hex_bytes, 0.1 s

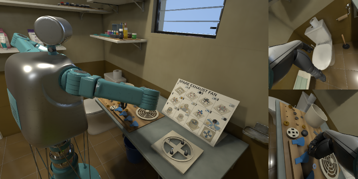R -54 552 871, 0 100 1, 23 -1 97, 8, tips 15 34 124, 24 57 126, 6 58 125. L -540 471 1222, 0 100 0, -28 0 -96, 96, tips 15 12 123, 21 -106 124, 4 -106 125. Base. Camera 627, 2 42 91, 100 -4 0

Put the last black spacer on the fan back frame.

6CE7647FD7EF80D865FFF800800800800800800800800800800800800800800800000800800800800800800800800800800800800
